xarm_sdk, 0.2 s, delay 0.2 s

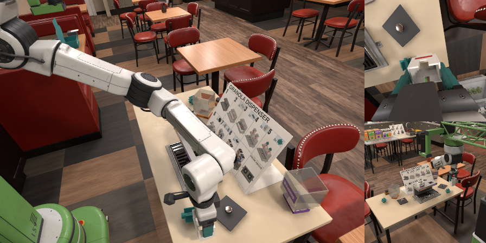R 710 -399 907, 0 -1 -100, -8 -100 1, 69. Base. Camera 608 -689 1549, 18 75 -63, 95 -30 -9
arm.set_servo_cartesian([710.2, -398.8, 907.3, 179.6, -0.1, -4.7])
arm.set_gripper_position(625)
base.move(0.0, 0.0, 0.0)

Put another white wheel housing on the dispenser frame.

arm.set_servo_cartesian([725.7, -349.7, 947.8, 180.0, -0.1, -37.3])
arm.set_gripper_position(535)
base.move(0.1, -0.3, 0.0)
